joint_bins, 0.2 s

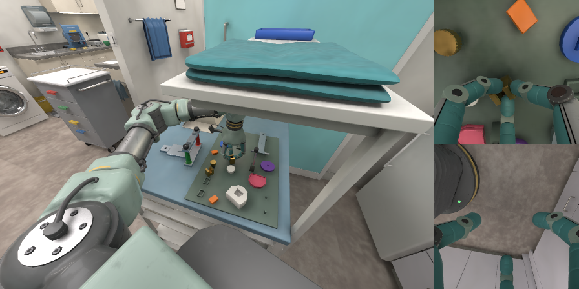R joints 86 103 -78 139 -122 116 -90, 234 -441 56, 0 0 -100, -3 -100 0, 70, tips 0 -43 147, 38 22 147, -37 21 147. L joints 84 46 -77 103 -135 123 56, 496 248 40, 0 0 -100, 74 68 0, 12, tips 0 13 144, 13 -6 145, -13 -6 145. Torso joints 305. Base. Head 34 40. Camera 94 47 479, 63 43 -65, 56 -83 0

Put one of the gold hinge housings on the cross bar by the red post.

128 128 128 128 128 128 128 126 128 128 128 128 128 128 128 128 128 134 133 128 122 129 138 135 0 128 128 128 128 128 128 128 128 128 128 128 128 128 128 128
